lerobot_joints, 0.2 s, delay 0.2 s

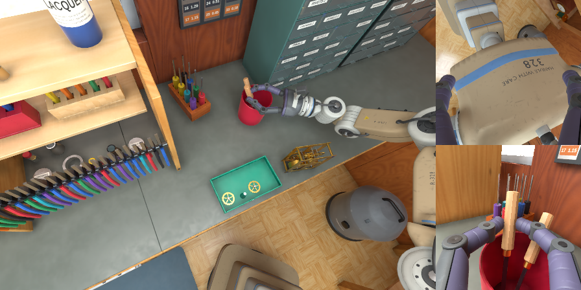R joints 42 99 -98 83 57 19 -171, 413 -633 135, 99 15 -4, 15 -99 6, 11, tips 0 -12 146, 0 15 147. L joints 156 17 -131 92 13 86 -39, 252 69 342, -39 -33 -86, -4 -93 37, 126, tips 0 75 146, 0 -74 147. Torso joints 584. Camera 413 -217 664, 7 -39 -92, -94 -34 8
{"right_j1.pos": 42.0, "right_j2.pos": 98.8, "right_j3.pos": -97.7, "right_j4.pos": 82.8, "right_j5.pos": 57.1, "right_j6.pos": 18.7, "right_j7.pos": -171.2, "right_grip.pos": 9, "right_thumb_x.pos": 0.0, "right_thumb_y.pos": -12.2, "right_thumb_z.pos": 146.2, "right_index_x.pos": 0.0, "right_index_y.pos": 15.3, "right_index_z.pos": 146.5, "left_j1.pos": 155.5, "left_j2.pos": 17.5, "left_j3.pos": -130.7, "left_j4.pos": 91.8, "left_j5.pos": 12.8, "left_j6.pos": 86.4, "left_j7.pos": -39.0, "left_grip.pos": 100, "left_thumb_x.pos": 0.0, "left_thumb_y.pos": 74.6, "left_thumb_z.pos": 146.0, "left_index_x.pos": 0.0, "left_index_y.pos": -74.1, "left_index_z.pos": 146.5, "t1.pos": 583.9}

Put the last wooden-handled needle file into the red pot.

{"right_j1.pos": 41.5, "right_j2.pos": 96.9, "right_j3.pos": -98.8, "right_j4.pos": 81.1, "right_j5.pos": 58.7, "right_j6.pos": 18.0, "right_j7.pos": -171.0, "right_grip.pos": 0, "right_thumb_x.pos": 0.0, "right_thumb_y.pos": -8.6, "right_thumb_z.pos": 144.6, "right_index_x.pos": 0.0, "right_index_y.pos": 9.5, "right_index_z.pos": 144.6, "left_j1.pos": 155.5, "left_j2.pos": 17.5, "left_j3.pos": -130.7, "left_j4.pos": 91.8, "left_j5.pos": 12.8, "left_j6.pos": 86.4, "left_j7.pos": -39.0, "left_grip.pos": 100, "left_thumb_x.pos": 0.0, "left_thumb_y.pos": 74.6, "left_thumb_z.pos": 146.0, "left_index_x.pos": 0.0, "left_index_y.pos": -74.1, "left_index_z.pos": 146.5, "t1.pos": 583.9}
